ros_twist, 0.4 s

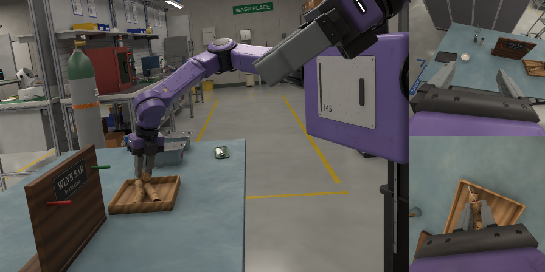R 532 -404 59, 16 -26 -95, -97 -20 -11, 22. L 473 321 375, 79 -32 -52, -39 -92 -3, 94. Base. Camera 693 754 409, -29 -93 -22, -94 32 -9

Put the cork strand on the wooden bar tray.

right_twist: {linear: {x: -0.086, y: 0.016, z: -0.016}, angular: {x: 0.00, y: -0.01, z: -0.27}}
right_gripper: {position: 0.000}
left_twist: {linear: {x: 0.000, y: 0.000, z: 0.000}, angular: {x: 0.00, y: 0.00, z: 0.00}}
left_gripper: {position: 0.094}
cmd_vel: {linear: {x: 0.000, y: 0.000}, angular: {z: 0.000}}
